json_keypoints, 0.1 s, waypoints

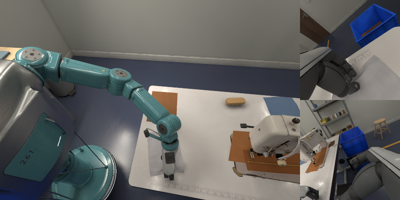R 515 -227 938, 31 84 -45, 91 -39 -11, 96, tips 15 -12 123, 21 106 124, 4 106 125. L 604 34 765, 0 0 -100, -24 97 0, 12, tips 15 -32 124, 21 -60 125, 4 -58 125. Camera 594 -102 1446, -14 57 -81, 98 16 -6
{"right": {"points": [478.4, -327.0, 993.1, 462.1, -203.8, 944.7, 568.1, -249.4, 932.2], "thumb": [15.0, -12.0, 123.1], "index": [21.2, 105.6, 124.3], "middle": [4.0, 106.3, 125.3]}, "left": {"points": [603.9, 33.5, 884.7, 600.5, 49.1, 764.7, 608.1, 17.9, 764.7], "thumb": [15.1, -31.9, 124.1], "index": [21.1, -60.3, 125.4], "middle": [4.3, -57.9, 125.2]}}

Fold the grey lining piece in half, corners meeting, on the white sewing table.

{"right": {"points": [478.8, -327.0, 992.9, 462.5, -203.9, 944.5, 568.4, -249.4, 932.0]}, "left": {"points": [603.7, 35.1, 881.1, 600.7, 45.8, 761.0, 606.4, 22.0, 761.2], "thumb": [15.1, -36.5, 124.1], "index": [21.1, -56.5, 125.3], "middle": [4.3, -56.0, 125.2]}}
